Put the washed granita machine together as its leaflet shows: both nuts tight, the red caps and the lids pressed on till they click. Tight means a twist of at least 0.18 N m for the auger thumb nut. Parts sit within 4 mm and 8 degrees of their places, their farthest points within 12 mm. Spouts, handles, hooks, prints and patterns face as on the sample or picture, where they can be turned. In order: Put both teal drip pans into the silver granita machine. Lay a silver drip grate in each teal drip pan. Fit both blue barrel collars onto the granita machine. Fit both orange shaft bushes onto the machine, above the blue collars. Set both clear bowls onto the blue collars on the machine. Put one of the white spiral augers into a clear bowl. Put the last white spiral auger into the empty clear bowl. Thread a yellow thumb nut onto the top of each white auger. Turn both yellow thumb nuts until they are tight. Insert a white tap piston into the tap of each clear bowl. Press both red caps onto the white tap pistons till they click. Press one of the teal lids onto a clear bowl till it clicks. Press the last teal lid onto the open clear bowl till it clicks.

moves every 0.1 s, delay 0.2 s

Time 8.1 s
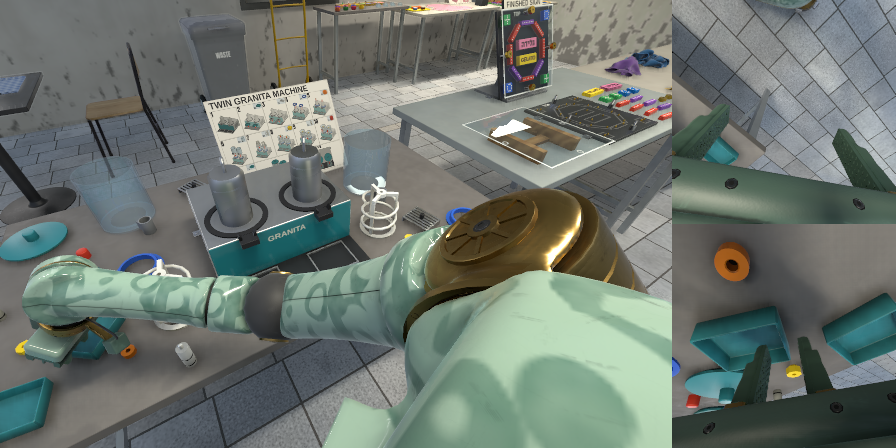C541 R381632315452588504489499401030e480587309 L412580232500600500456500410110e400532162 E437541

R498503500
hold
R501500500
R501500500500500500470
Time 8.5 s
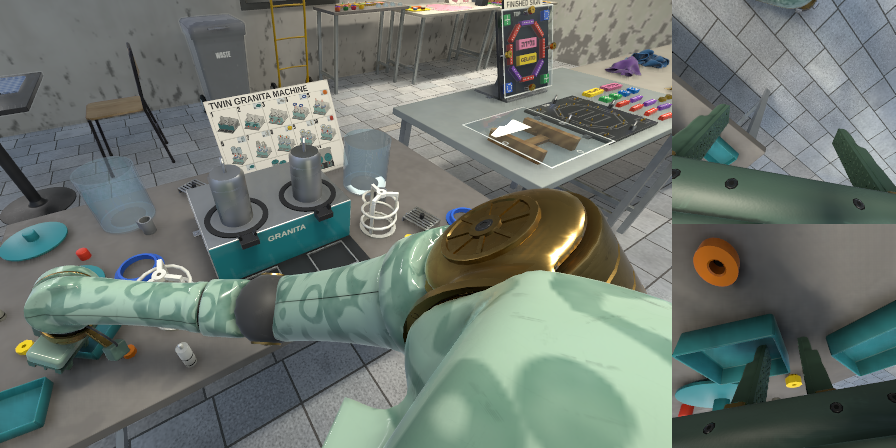C541 R380636315452588504489499401030e479587309 L412580232500600500456500410110e400532162 E437541

hold
hold
hold
hold
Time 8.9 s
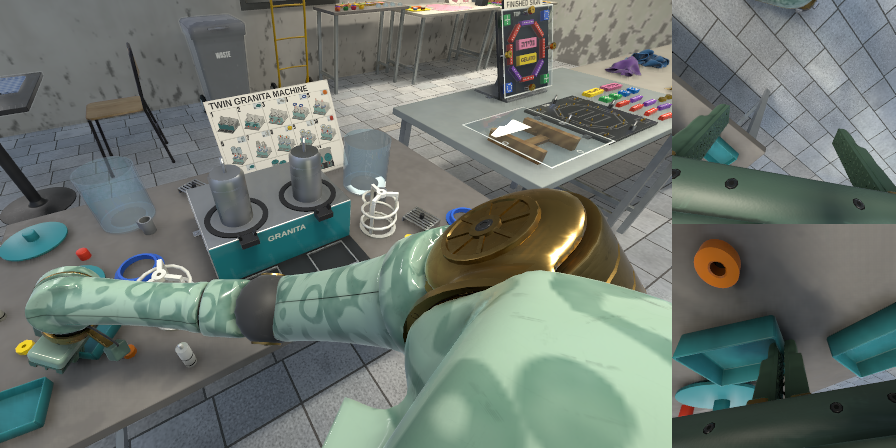C541 R380636315452588504489499401001e479587309 L412580232500600500456500410110e400532162 E437541

hold
R500488500
R500476500
R502467500500501500500
R504463500500502500500
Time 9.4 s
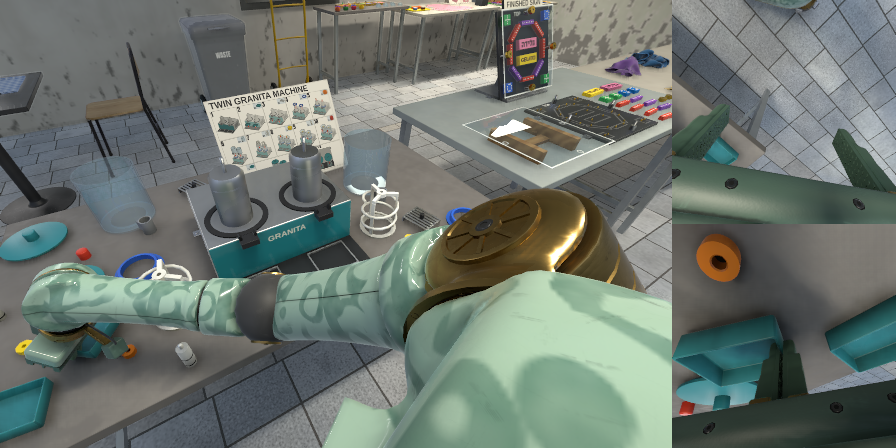C541 R380631315452588504489499401001e479586309 L412580232500600500456500410110e400532162 E437541

R506457500500503500500
R508453501500504500500
R513452502500505500500e499494507
R518452503500506500500e500495508
